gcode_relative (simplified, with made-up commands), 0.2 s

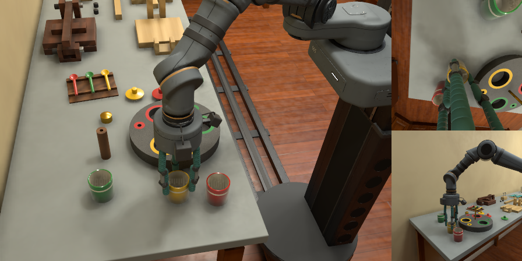R 584 257 931, 0 1 -100, 87 -50 0, 54. Base. Camera 677 845 1647, -16 -72 -68, -98 19 3

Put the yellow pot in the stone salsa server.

G91 G1 X0.6 Y-3.2 Z10.4 A0.0 B0.0 C0.0 S45.1
